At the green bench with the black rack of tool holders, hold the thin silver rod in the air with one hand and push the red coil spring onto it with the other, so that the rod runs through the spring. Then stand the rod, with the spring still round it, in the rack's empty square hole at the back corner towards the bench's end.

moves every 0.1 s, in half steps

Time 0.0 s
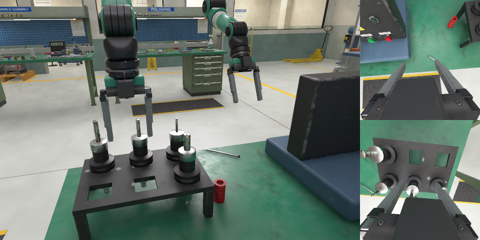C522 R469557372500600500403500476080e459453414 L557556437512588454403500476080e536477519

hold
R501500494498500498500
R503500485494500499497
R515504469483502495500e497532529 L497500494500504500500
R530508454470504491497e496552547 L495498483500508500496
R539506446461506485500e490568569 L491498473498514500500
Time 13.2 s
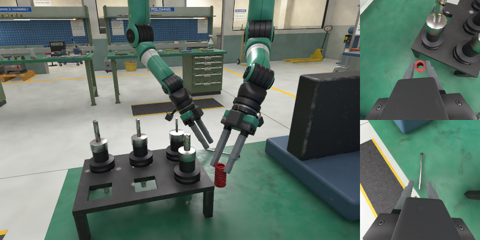C522 R525597433551582476457500410034e463503479 L522578369457580458430500571030e564503448

R502530498
R498522500
R498514498
hold
hold
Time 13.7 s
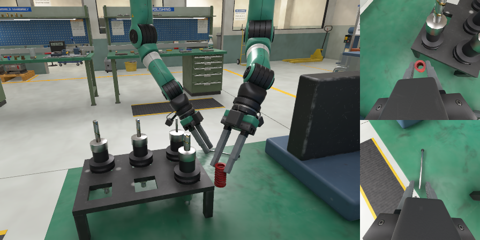C522 R525601433552582476458500409030e466503476 L522578369457580458430500571030e564503448

R500502500
R500502500500500502470
hold
hold
R500502498500500500500
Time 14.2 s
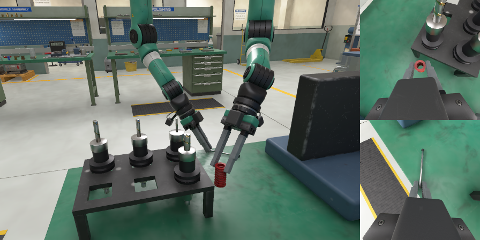C522 R525601433551583476458500409007e466503476 L522578369457580458430500571030e564503448

hold
hold
hold
hold
R502478500
R502456498502502500500 L502498498498500498500
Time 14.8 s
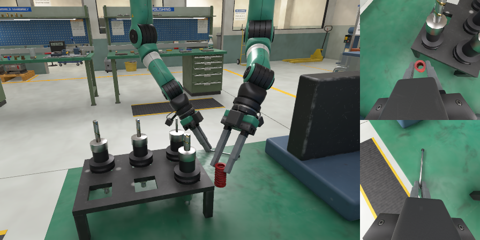C522 R525601433551583476458500409007e465503477 L522578369457580458430500571030e564503448

R499446494505512495500 L513492496486500490500
R496452489508522490500 L523484492474498482500
R497460482514532487500 L526474487462498480500
R498464480516536485500 L523466484455496486500
R502462477517538483500 L515456483452496492500
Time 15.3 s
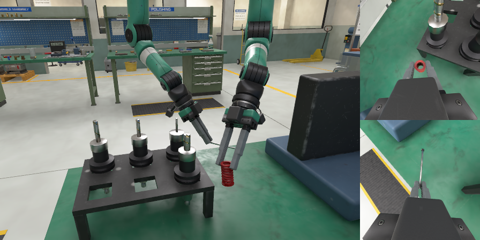C522 R524591431552581474445509417007e460503482 L526575367465575443430519569030e565504454

R502462477517540481500 L510450486449496497500
R504460477519540480500 L508446488449496501500
R504460475518542478500 L509444492450496505500
R504458477518542478500 L506440499452498507500
R504458477520542478500 L505440505454502506500
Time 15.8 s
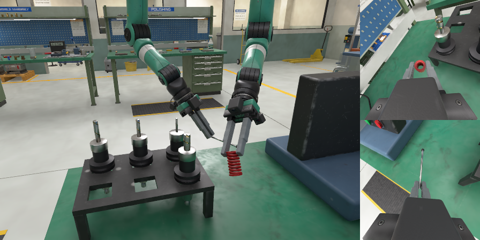C522 R525583426555577469427528438007e459502485 L528564364467551420428541556030e569503463

R504458477520540476500 L503440508456504504500
R504458477520538476500 L506442509458506502500
R504460479520538476500 L503444516461510499500
R502458479520538476500 L500446520465514496500
R502458479522540476500 L494450523468518492500
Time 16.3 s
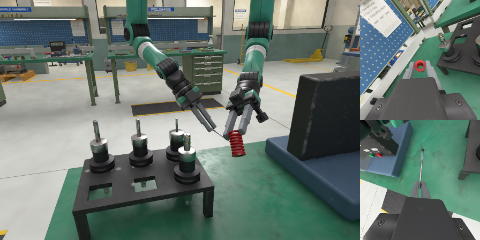C522 R526575422558573464419548465007e458502488 L529553367462526411430555546030e571502469

R500458480522538474500 L490454524469520487500
R498458480522538474500 L490460526472522483500
R497460482522538474500 L489464526474522480500
R497458482522538476500 L489468526477524476500
R495458483522538474500 L489474528479524473500
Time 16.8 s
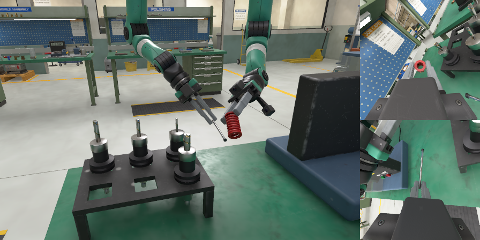C522 R525566418561568459424565496007e457501491 L527544372451514414444571543030e570501474

R493458483522536474500 L490478526480524469500
R491460485522536474500 L491482528482524469500
R491460485524536473500 L492484526486524466500
R491460485524536473500 L494484525488524466500
R491458485524536473500 L494488525492524465500
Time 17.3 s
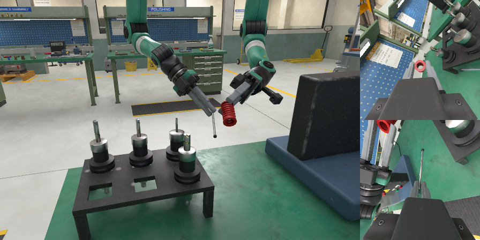C522 R524558415561564454440576526007e456500494 L525540378440516422469586541030e567500479

R489458486523536471500 L496490525494526465500
R489458486521536472500 L496494525496526466500
R489458486521536472500 L499498527500528465500
R489456486521534472500 L501502528506528466500
R491456485523534469500 L503502528510528468500
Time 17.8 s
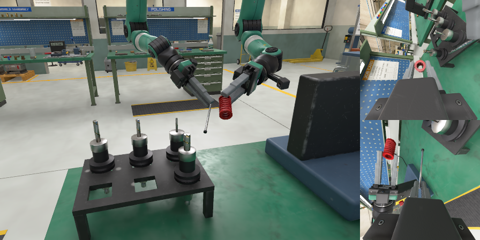C522 R521549412561560448466579550007e456499497 L524539383431530434498591542030e563499481

R493454485523532467500 L509504529517528470500
R497454484523532467500 L514506530521528472500
R499454484523530467500 L520508531528526473500
R503452483522530465500 L526508532532526472500
R507452482520528464500 L532506531535522471500
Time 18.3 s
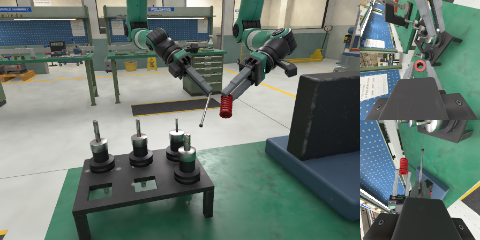C522 R521540409562554443497574567007e456499498 L527540389429553454525581553030e562500477

R513450481520526464500 L538504532537518471500
R519448480520522464500 L542502531540514472500
R525448479520520462500 L546502530540512472500
R533446478517516460500 L548500532542508472500
R537448479516514463500 L546498532540504472500
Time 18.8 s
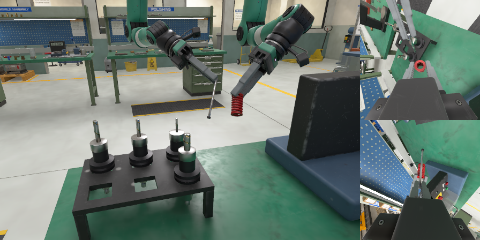C522 R525530405566546440526561575007e457499496 L536541396438576479546557569030e563503467

R530460484511508472500 L533498523529502479500
L519498513
hold
hold
hold
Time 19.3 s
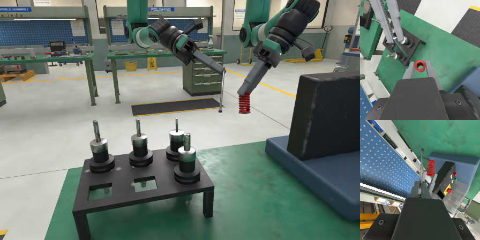C522 R528525403569540440536553577007e457500494 L541540399446583489551543575030e564503462

hold
R500496502 L498496500
R500484502e498484500 L498484500e500484500
R500470500e500468500 L500470500e500468500
R500462500e500460500 L500462498e500460500
R500470500e500466500 L500470498e500466502
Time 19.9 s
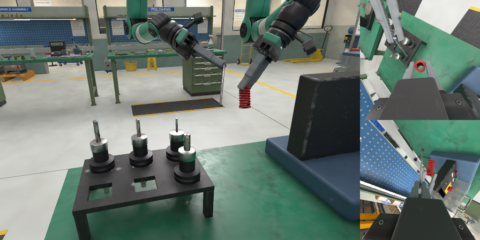C522 R528520403569540440536553577007e457496494 L540536399446583489551543574030e564500462

R500484500
hold
hold
hold
B501498501
B505493502
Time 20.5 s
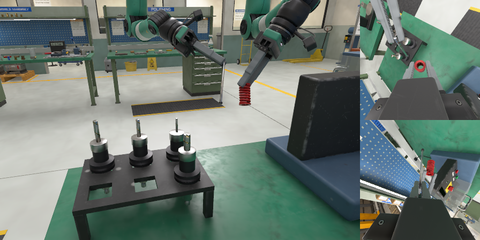C522 R528519403569540440536553577007e457494494 L540534398446583489551543575030e564497462

B510485504
B516476506
L498500500 B521468508
B526462510
B531456511
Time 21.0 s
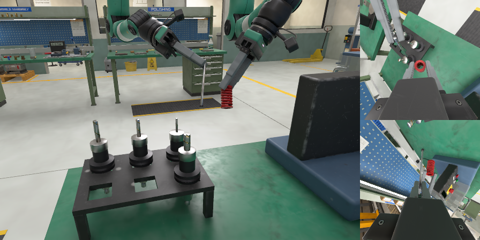C522 R513519396571540442534553578007e442494486 L525534392446583487549543576030e550497457

B534451512
B537447514
B538444515
B540442515
B540442515
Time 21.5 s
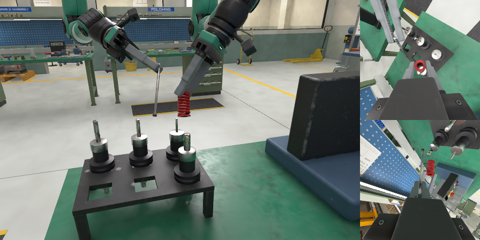C522 R484519381574540445530553579007e409494468 L496534377447583485545543578030e519497444

B540443515
B538445514
B536448513
B533452512
B529457511
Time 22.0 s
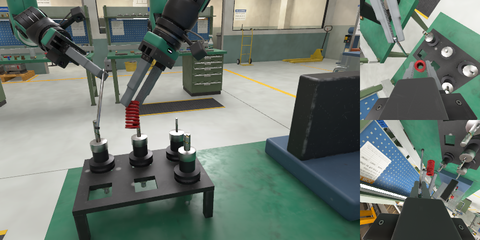C522 R457519365576540449526553581007e378494448 L470534362448583482541543580030e488497429

B525463510
B520470508
B515478506
B510486503
hold
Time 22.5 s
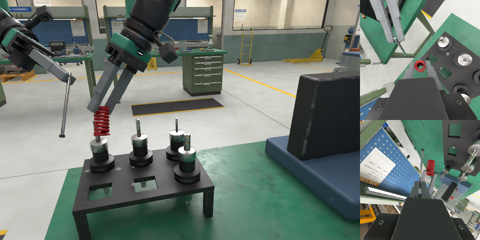C522 R446519357577540451524553581007e362494437 L458534355448583481539543581030e473497421

hold
hold
R481506509511498506500 L493518497505496503500 B500499500
R468512516519496513500 L486538492511492506500
R479508506513490514500 L476566488519486507500
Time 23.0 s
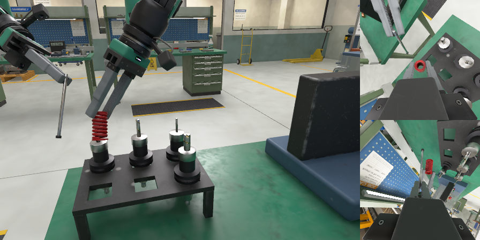C522 R443520359576546455521549585007e362494438 L457538354447583483536541584030e473497421

R503500491502486510500 L473584487524482508500
R507492495504492497500 L471582487524482508500
R498488511514502487500 L473570487522484508500
R492496526527510481500 L478556490517486505500
R501506526535510479500 L484552493514488501500
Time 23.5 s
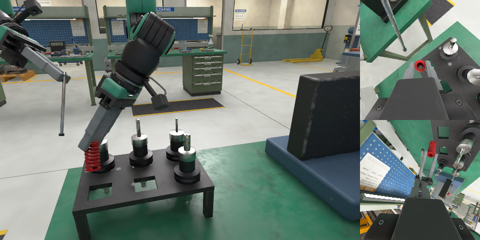C522 R443519360579546460522540589007e365494438 L451553352444582489524528593030e474497417

R526524510537504479500 L491558496514490498500
R548542495535498479500 L496562499513492494500
R546554486524496486500 L500548500511494494500
R530556484 L502528500505496495500
R512544490 L500510502
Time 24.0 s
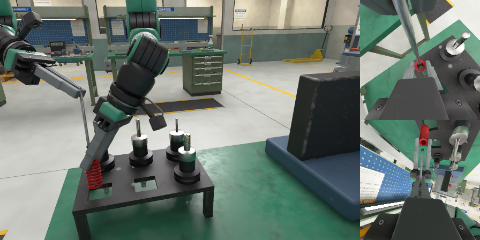C522 R450528359584544469525520595007e368496432 L451563351447585493521521596030e475497413

R503530493
R501514496
hold
hold
R500502500
hold
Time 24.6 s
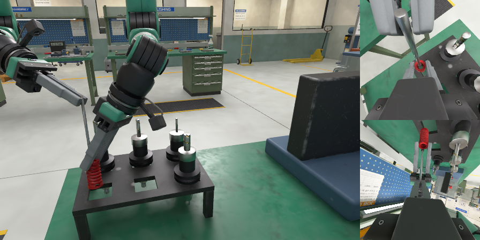C522 R450530359584544469525520595007e368496431 L451563352447585493521521596030e475497414

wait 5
L502500498
hold
hold
hold
hold
L498492500
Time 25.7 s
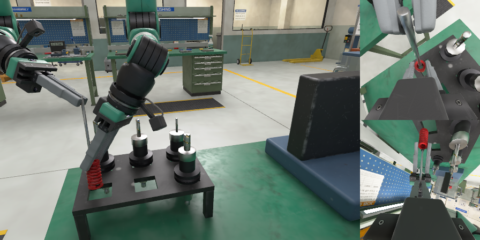C522 R450531359584544469525520595007e368496431 L451563351447585493521521596030e475497413

L498484502
L497478505
L497476507
L497474507
L497468507
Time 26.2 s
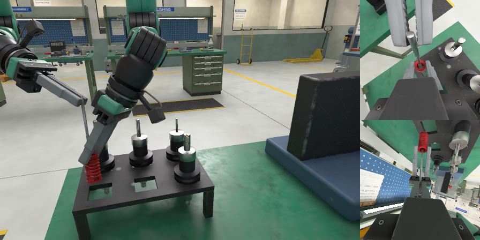C522 R450531359584544469525520595007e368496431 L450559352447585493521521596030e475497415

L496454511
L495438515
L493424519
L493418519
L493424518
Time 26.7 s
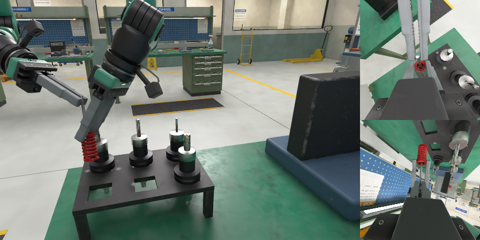C522 R450531359584544469525520595007e368496431 L449546355448585492520521596030e474497418

L495436515
L496460509
L499480504
L500492500500500500500
L500498500
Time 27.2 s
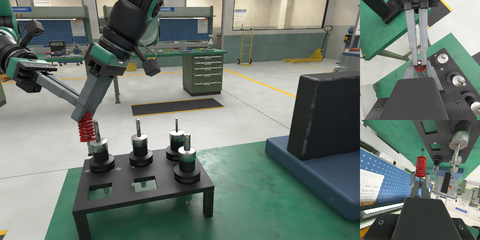C522 R450531359584544469525520595007e368496431 L449538357447585493521521596030e474497419

hold
hold
R502522500504502501500 L502524502502500500500
R506546497507502503500 L506548501506502501500
R512572490513502506500 L511574494513502504500
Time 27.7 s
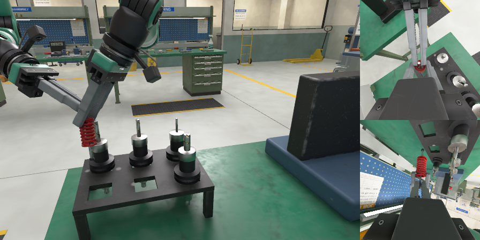C522 R450535358584545469525518595007e369496430 L449543357447585495521519596030e474497419

R517588481519500507500 L515586483519502507500
R517598470526498510500 L516596475526504508500
R514602465528498509500 L515600473528504507500
R511598470526498510500 L512598477525504506500
R506594477520500509500 L509592484519502505500
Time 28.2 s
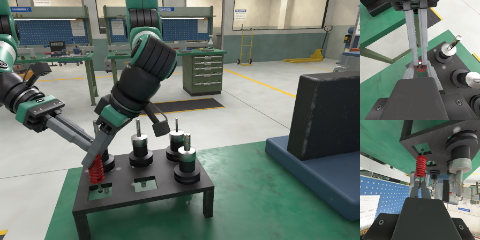C522 R454554353581554478524503597007e376497417 L452562352442581511523503597030e477497404

R502586487513500506500 L505584493
R501578494 L502576498506500501500
R500566500 L502566500
R498554500 L500554502
R498536500 L502536502
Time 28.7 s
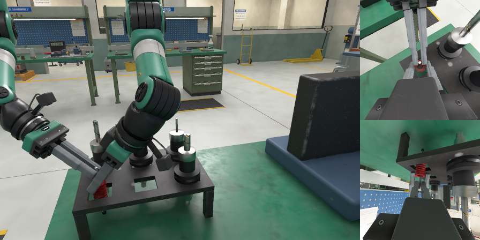C522 R454569352580556481524500597007e381496406 L452576352441580514523500597030e479494392

R498520500 L500518502
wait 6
R502500500
hold
hold
hold
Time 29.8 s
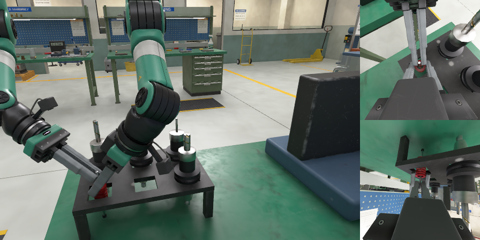C522 R454570352580557481524500597007e382496404 L452578352442580514523500597030e479493391

L500500500500500500516
hold
hold
hold
L504498499
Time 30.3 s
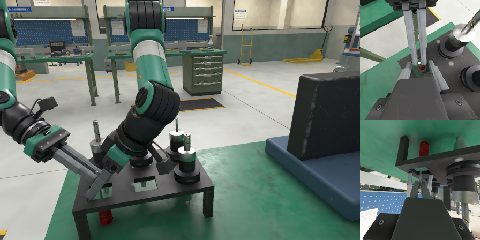C522 R454570352580557481524500597007e382496404 L452578352442580514523500597046e480493391

L519486494496504501500
L539472491492506501503
R500506500 L551460489490508502500
R500512500 L553452490492506501511
R500516500 L539442489498500500500
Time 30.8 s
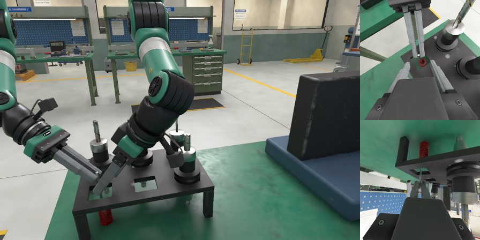C522 R454571352580556481524500597007e383496403 L459572350442580512526504596057e481494393

R500518500 L525432489504494499505
R500518500 L519426493508492499500
R500514500 L520426496510494498500
R500510500 L518446499
R500506500 L510470500
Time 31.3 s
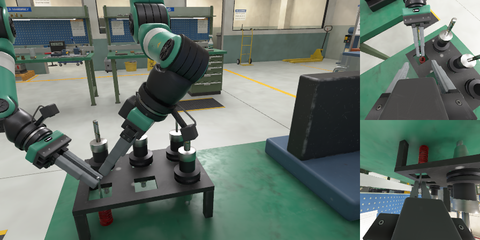C522 R454574352580556481524500597007e384494400 L464559349442581513523501597062e482494395

R500504500
hold
hold
hold
R500500500500500500527
hold
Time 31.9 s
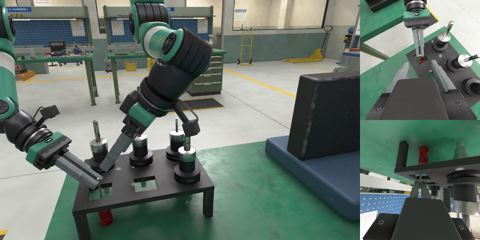C522 R454575352580557481524500597007e385494399 L465557349442580514523500597062e482494395

hold
hold
hold
hold
R498498500498500500506
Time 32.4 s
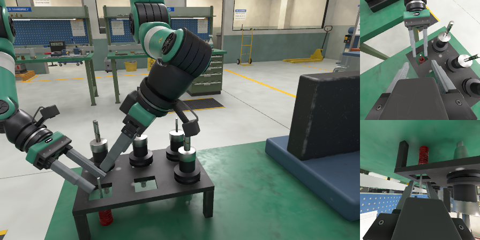C522 R454575352580557481524500597034e385494399 L465557349442580514523500597062e482494395

R487488498496500499500
R473474499495502497511
R450452507495504497500
R432436516495508497511
R417424523498512500500
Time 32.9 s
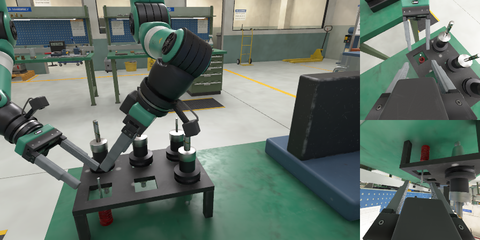C522 R447569352581555478525502597062e378497410 L465557349442580514523500597062e482494395

R415426524501516504500
R438444515
R465470508500508502500
R488488502
hold
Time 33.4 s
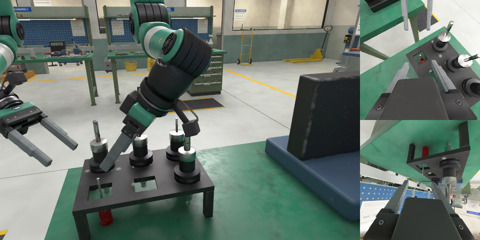C522 R436559355578556472532502595062e373497425 L465557349442580514523500597062e482494395

hold
hold
hold
hold
hold
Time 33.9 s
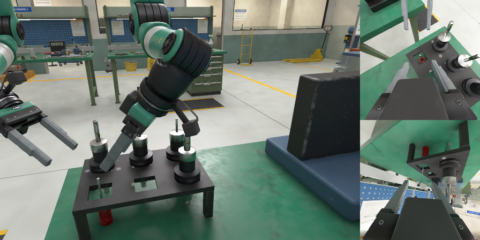C522 R436558355578556472532502595062e373497425 L465557349442580514523500597062e482494395

hold
hold
hold
hold
hold
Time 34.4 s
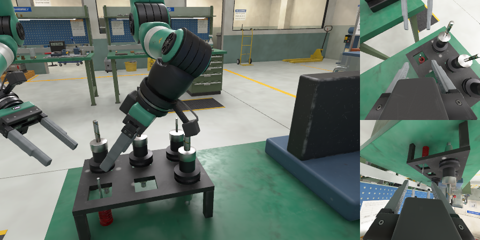C522 R436558355578556472532502595062e373497425 L465557349442580514523500597062e482494395

done
